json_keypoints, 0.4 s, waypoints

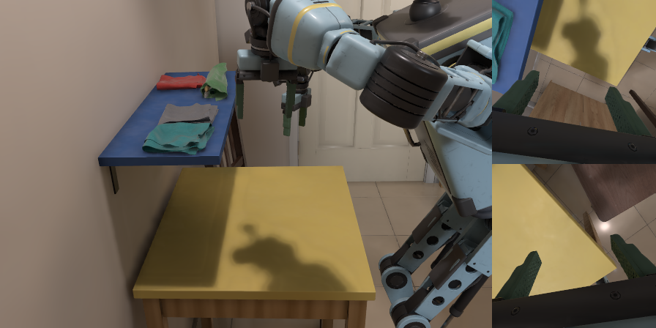R 399 -259 140, 6 0 -100, -50 -87 -3, 92. L 473 269 385, 8 -4 -100, -98 -18 -7, 88. Base. Camera 435 1187 715, 8 -90 -44, -100 -6 -5
{"right": {"points": [391.5, -259.4, 260.1, 426.5, -210.9, 142.0, 371.0, -307.9, 138.6]}, "left": {"points": [463.5, 273.5, 504.9, 419.8, 259.3, 381.6, 525.6, 278.9, 389.0]}, "base": [0.0, 0.0, 0.000]}

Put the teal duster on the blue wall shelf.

{"right": {"points": [391.6, -259.3, 260.4, 426.7, -210.8, 142.3, 371.2, -307.8, 138.9]}, "left": {"points": [424.0, 262.2, 448.2, 382.7, 241.5, 325.0, 485.1, 274.8, 332.3]}, "base": [0.1, 0.0, 0.000]}
